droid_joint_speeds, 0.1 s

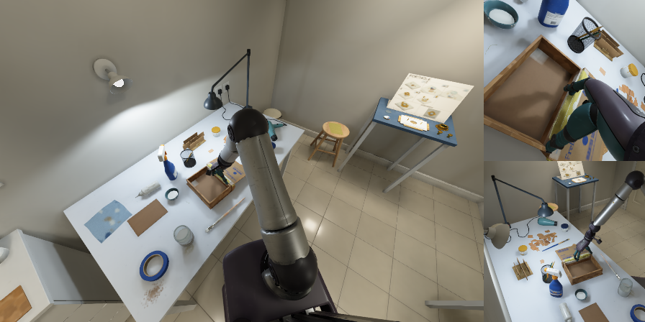R joints -11 52 1 95 -137 -12 117, 570 149 77, -16 -11 -98, 82 54 -19, 96, tips 15 -13 123, 24 105 124, 6 105 125, -10 40 66, -21 39 59. Torso joints 726. Base. Camera 18 138 849, 64 -14 -76, -21 -98 0

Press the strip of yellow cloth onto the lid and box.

[0.00, 0.00, 0.00, 0.00, 0.00, 0.00, 0.00, 0.00, 0.000, 0.000, 0.000, 0.000, 0.000, 0.000, 0.000, 0.000, 0.000, 0.000, 0.000, 0.000, 0.000, 0.000, 0.000, 0.000, 0.000, 0.000, 0.00]
